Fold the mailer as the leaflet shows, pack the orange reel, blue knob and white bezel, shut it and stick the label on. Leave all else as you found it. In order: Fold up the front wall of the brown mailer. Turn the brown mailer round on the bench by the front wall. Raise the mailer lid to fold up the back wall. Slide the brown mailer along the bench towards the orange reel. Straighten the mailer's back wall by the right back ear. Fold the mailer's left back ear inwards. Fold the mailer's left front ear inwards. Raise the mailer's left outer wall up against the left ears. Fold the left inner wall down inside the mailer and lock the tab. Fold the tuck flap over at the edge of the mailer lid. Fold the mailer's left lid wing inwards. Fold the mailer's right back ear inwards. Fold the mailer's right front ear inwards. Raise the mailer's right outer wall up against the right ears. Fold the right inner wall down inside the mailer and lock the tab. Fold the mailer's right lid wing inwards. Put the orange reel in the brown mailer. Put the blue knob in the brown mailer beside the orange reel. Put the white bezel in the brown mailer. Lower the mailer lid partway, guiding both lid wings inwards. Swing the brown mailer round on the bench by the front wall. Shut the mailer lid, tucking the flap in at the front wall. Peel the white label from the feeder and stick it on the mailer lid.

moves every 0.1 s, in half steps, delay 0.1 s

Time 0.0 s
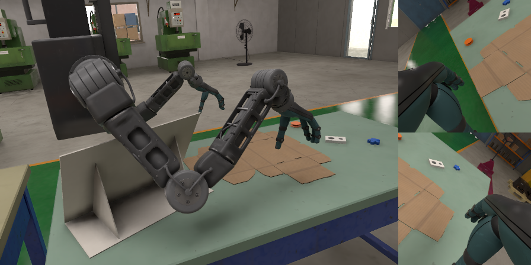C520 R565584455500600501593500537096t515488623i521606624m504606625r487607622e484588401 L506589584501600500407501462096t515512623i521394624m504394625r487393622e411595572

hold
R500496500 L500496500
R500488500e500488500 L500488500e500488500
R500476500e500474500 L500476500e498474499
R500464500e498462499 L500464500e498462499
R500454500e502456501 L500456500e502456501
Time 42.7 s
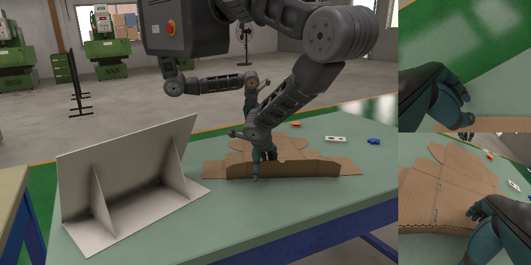C520 R542616471496600496548506588096t515485622i521609622m504610624r487610620e563504392 L564612591530589465531456416020t515471625i521436625m504436626r488435621e466558588

R525502524500492500500 L489500531500492500500 B492502479
R528500523500492500500 L492500531500492500500 B492502478
R528500527500492500500 L491500532500490500500 B491502477
R528500527500492500500 L490502531500490500500 B490502477
R527500525500490500500 L489502531500490500500e491496515 B490502477
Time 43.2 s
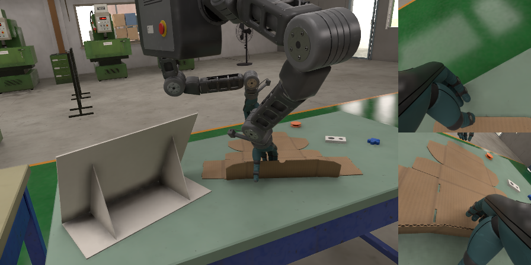C520 R543616471496600496548506587096t515485622i521609622m504610624r487610620e552505386 L564612591530589465532456416020t515471625i521436625m504436626r488435621e466557590

R528500528500490500500 L487500534500490500500 B490501476
R531500531500490500500 L490498538503490499500 B490501475
R532500530500490500500 L489500535500492500500 B490501475
R529500530500490500500 L486500538500490500500 B490501475
R529500532500490500500 L488500539500490500500 B490501475
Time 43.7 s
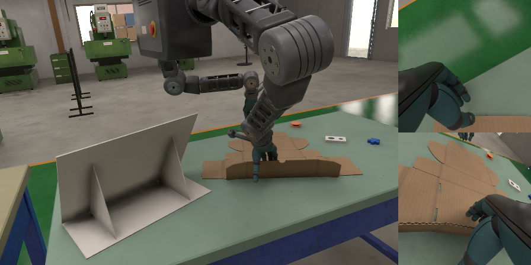C520 R542616470496600496548506588096t515485622i521609622m504610624r487610620e539509380 L563612591530589465531456416020t515471625i521436625m504436626r488435621e466556592

R530500531500490500500 L490500537500490500500 B490501475
R530500531500490500500 L487502536500490500500 B490500475
R529500529500490500500 L487500536500490500500 B490500476
R528500528500492500500 L488500536500490500500 B490500476
R527500531500492500500 L488500538500492500500 B490500477
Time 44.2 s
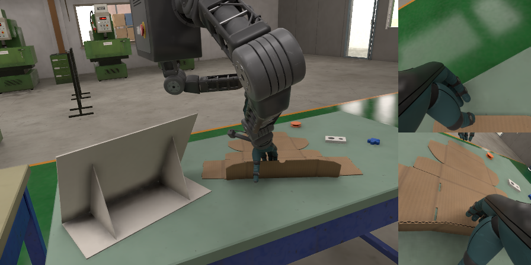C520 R542616470496600496548506588096t515485622i521609622m504610624r487610620e527513377 L564612591530589465531456416020t515471625i521436625m504436626r488435621e466556594

R525500530500492500500 L488500534500492500500 B490500477
R527500528500492500500 L489500534500492500500 B491500478
R525500529500492500500 L490500532500492500500e491494516 B492499479
R526500526500492500500 L490500533502492501500 B492499480
R522500525500492500500 L492500529500492500500 B492499481
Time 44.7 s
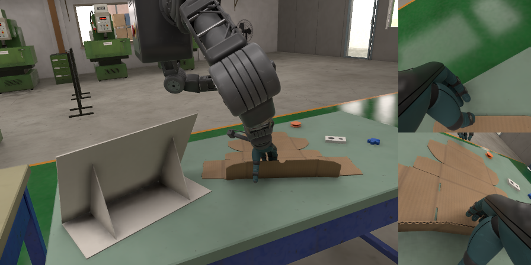C520 R542616470496600496548505587096t515485622i521609622m504610624r487610620e517519375 L564612591530589465531456416020t515471625i521436625m504436626r488435621e466555595

R519500523500492500500 L489500528500492500500 B493499483
R518500521500494500500 L489500526500494500500 B493499484
R518498521500494500500 L494500525500494500500 B494500485
R514500520 L493500521500494500500 B495499486
R513500517500496500500 L494500519 B495499488
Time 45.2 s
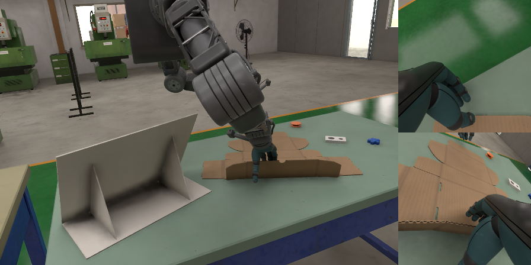C520 R542616470496600496548506588096t515485622i521609622m504610624r487610620e509523374 L564612591530589465531456416020t515471625i521436625m504436626r488435621e467554596

R514500511500496500500 L495500515500496500500 B496499490
R508500512500496500500 L493500517 B497499492
R508500510 L498500512500498500500 B497500493
R507500507500498500500 L501500508500498500500 B497500495
R503500507 L497500508 B499499496
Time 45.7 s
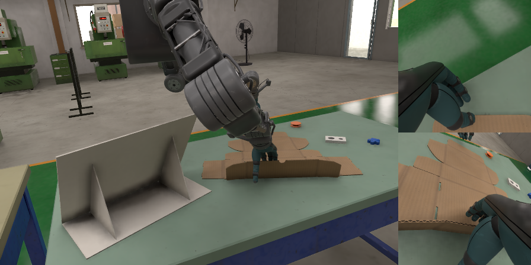C520 R542616470496600496549506587096t515485622i521609622m504610624r487610620e506525374 L564612591530589465531456415020t515471625i521436625m504436626r488435621e467554596

hold
hold
hold
hold
hold
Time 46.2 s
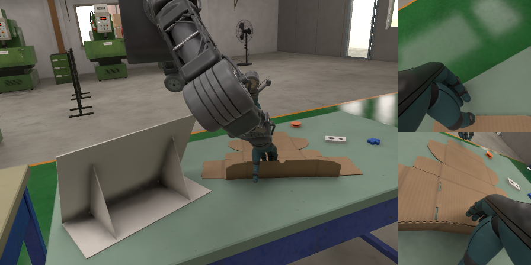C520 R542616470496600496548506587096t515485622i521609622m504610624r487610620e505525374 L564612591530589465531456415020t515471625i521436625m504436626r488435621e467553596

hold
hold
R510502504500480500500t500503502i500497502m500497502r500497502 L496502501
R519504505500460500500t500506502i500497501m500498500 L493506505
R528512505500450498500t500503501m500497501 L497518506
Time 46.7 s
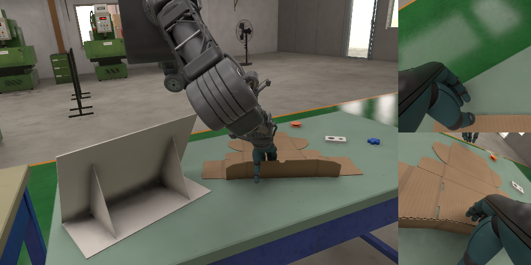C520 R543616470497600495540506592096t515486622i521609623m504608625r487609621e507525375 L563613591530589465531456416020t515471625i521436625m504436626r488435621e467553596

R524522504500454498500i500498501 L499528504
R514526498498472500500 L498530500500498502500
R505524495 L498526498
R497522491496498501500 L500520498
R496526487493500503500 L500516500
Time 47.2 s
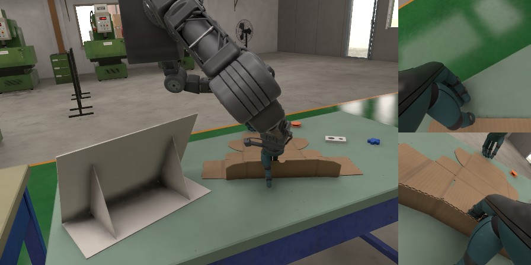C520 R548620471500600495515505599096t515488623i521605624m505606624r487607621e517523378 L563619591529589465532456416020t515471625i521436625m504437625r488435621e467554595

R494526489491500503500
Rm499499503 Lm500496502
L498508498i500497501m500494502r499498501
Rm498499504 Li500496501
L497508495m499493503r499497502
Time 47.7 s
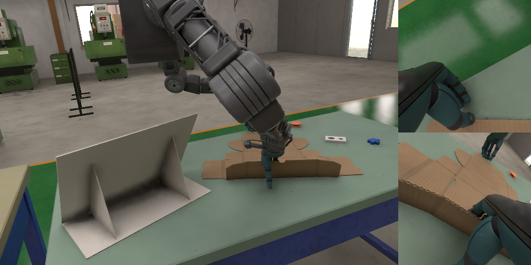C520 R548621470501600496514504599096t515488623i521606624m505607623r487607621e517523378 L564620592529589465532457416017t515471625i521438625m504440624r488437621e467554595

L495508483i500495501m499492503r500497502
L495508471
Rm497499503 L492510464m500493503r500497501
L491510466498500502500m500493503
L496506477493500515500
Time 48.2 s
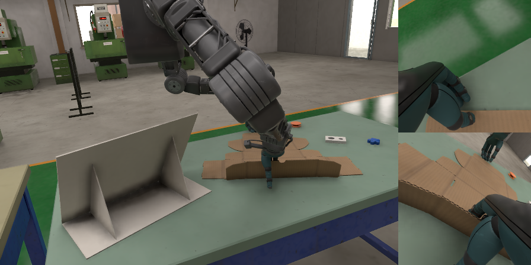C520 R548621471501600497514503599096t515488623i521606624m505606625r487607621e517523378 L564619587529589466532457415020t515470625i521435625m504436625r488435622e467555593

Rm497500503 L501504484485500528500
L504502488479500539500i500501500r499502500
Rm496500503 L505500493476500547500i500502500r499505499
L507498493478504549500m500498501r499508498
Rm496500503 L508498491478510549500m500501500r499511498
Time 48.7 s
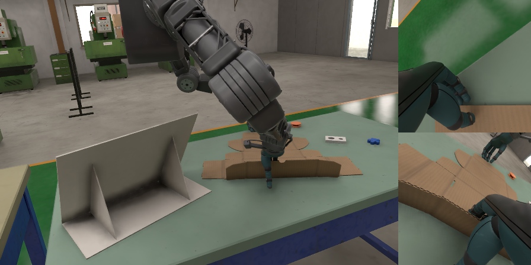C520 R548621471501600497514503599096t515488623i521606624m504606625r487607621e517523378 L564619586502589454544458421023t515471625i521435626m504430627r488427624e481554590

L507500483482530546500m500504499r500512497
Rm497501502 L508500475488550538500m500505498r500513497
L505498472494564523500r500514496
L500498474497572508500m500505498r500512497e516490503
L491498478498576498500m500508498r500499500
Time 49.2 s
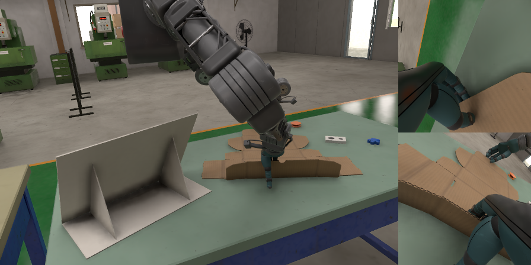C520 R548620470501600497514503599096t515488623i521606624m504607626r487607621e517523378 L565618583456578456523462410023t515471625i521435626m504429627r487440620e503546586

R495526491 L489494482497572493500m500509497r500494502
L490494486492550489500m501510497
Rm497500501 L490496496486528486500m501509497
L492496501483518483500m501510497r500495501
L492496501483516483500i500503499m500510496r500493502
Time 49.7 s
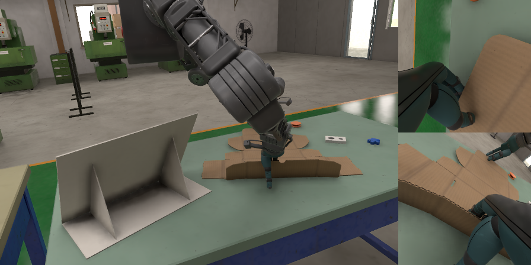C520 R548621470501600497514503599096t515488623i521606624m504607625r487607621e517522378 L563617581448581475477458412023t515470625i521434626m504433626r487440620e496547593

L494498501483516483500m500510496r500492503
Rm497499502 L494498501485514483500i500504499r500490503
L496498499490508488500i500505499r500488504
Rm497498502 L496498499495504495500m500510496r499486504
Li500506499r499485505
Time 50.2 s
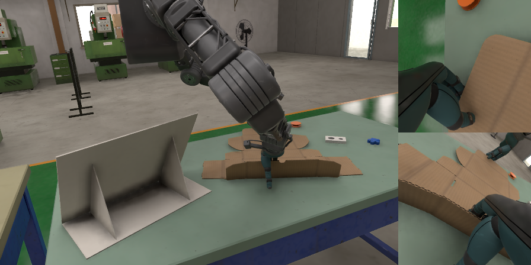C520 R548621470501600497514503599096t515488623i521606624m504607625r487607621e517523378 L562616582455584470462452421022t515470625i521432626m504434626r488443618e487548600

Rm497498503 L498500498i500507499r499484505
L496494497t500506500i500502499m500504497r499480505
L485464491495496493500t500518500i500489499m500491498r499463503
L474430484490492486500i500486498m500489497r499461503
L469412481487498480500i500490498m500492496r499463501
